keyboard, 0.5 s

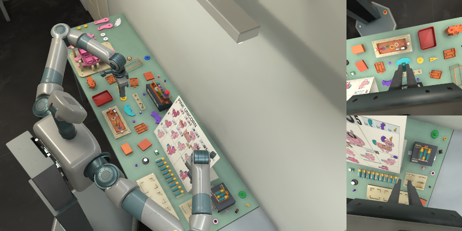R 160 1452 634, 0 100 0, 53 0 -85, 22. L -235 1451 1178, 1 100 0, -45 0 89, 13. Base. Camera 2421, 3 81 58, 100 -4 0

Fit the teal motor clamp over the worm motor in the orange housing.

L> f20 x13
